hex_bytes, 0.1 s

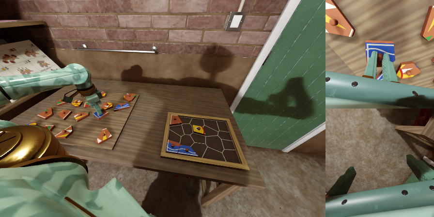R 469 288 -65, 0 100 1, -48 -1 88, 110. L -343 402 425, 0 100 1, -67 0 75, 12. Base. Head 37 42. Camera 1288, 0 67 74, 100 0 0

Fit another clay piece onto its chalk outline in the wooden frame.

80080080080080080000076A6F17FA80F7EC7D5FF5800800800800800
